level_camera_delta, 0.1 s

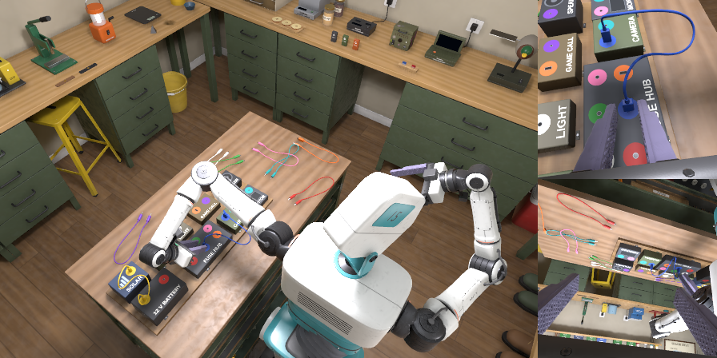R 406 944 740, -72 61 33, -41 0 -91, 128. L -243 1228 681, 40 74 54, 81 0 -59, 28. Base. Camera 1325, 1 77 63, 100 -1 0

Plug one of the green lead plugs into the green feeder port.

R500501500 L489455497496517504500
